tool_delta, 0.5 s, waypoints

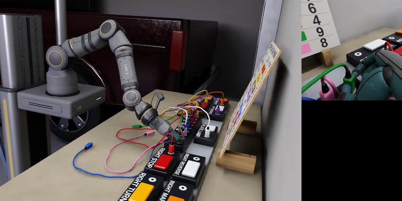R 123 386 821, 76 64 11, 18 -4 -98, 4, tips 17 27 91, 15 48 92, 6 38 53. Base. Camera 432, 2 29 96, 100 -6 0

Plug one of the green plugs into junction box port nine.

R490498508500499501496t500521488i504481487m500500500 B500500500
